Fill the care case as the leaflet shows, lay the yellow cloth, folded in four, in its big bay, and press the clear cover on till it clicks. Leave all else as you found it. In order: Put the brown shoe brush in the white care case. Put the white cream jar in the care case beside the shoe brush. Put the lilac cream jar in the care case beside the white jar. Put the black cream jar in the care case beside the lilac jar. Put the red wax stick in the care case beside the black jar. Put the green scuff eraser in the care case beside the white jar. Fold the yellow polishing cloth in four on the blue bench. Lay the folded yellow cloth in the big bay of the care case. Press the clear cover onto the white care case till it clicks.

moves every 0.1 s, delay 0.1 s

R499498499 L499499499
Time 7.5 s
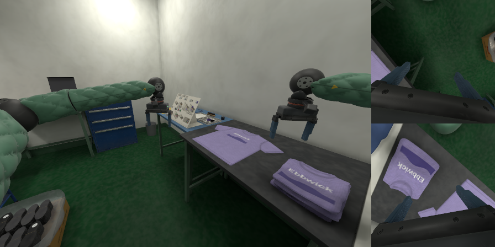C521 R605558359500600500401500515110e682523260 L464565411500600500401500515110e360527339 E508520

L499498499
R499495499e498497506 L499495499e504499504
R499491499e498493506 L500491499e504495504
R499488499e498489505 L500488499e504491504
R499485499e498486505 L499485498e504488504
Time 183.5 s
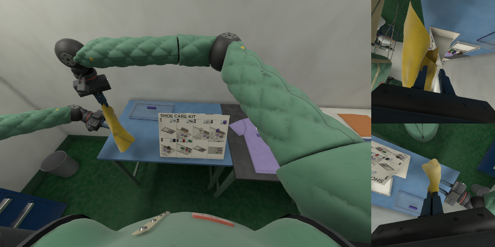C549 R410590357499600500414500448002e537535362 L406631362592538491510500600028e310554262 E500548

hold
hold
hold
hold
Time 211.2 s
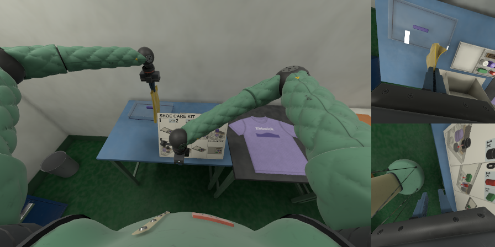C549 R494661322500600500509500600026e605560357 L448616424500600500600500495003e358536337 E500548

hold
hold
hold
hold
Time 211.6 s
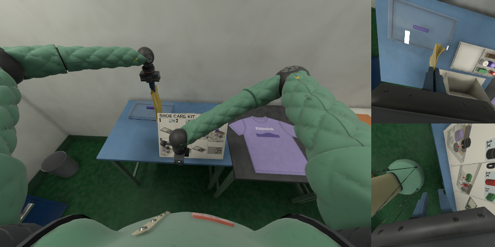C549 R494661322500600500509500600026e605560356 L448616424500600500600500495003e358536337 E500548

hold
hold
hold
hold
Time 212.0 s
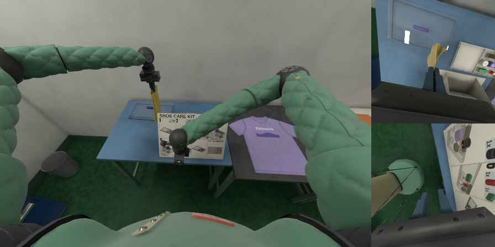C549 R494661322500600500509500600026e605560356 L448616424500600500600500495003e358536337 E500548

hold
hold
hold
hold
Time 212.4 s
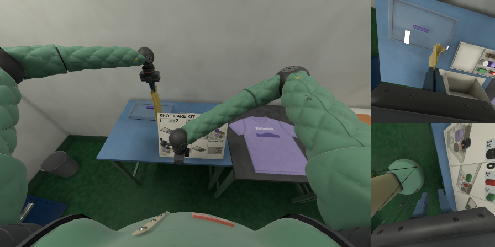C549 R494661322500600500509500600026e605560356 L448616424500600500600500495003e358536337 E500548

hold
hold
hold
hold
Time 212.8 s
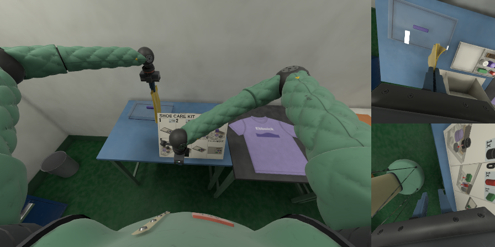C549 R494661322500600500509500600026e605560356 L448616424500600500600500495003e358536337 E500548

hold
L507499499
L513500499
L520501498
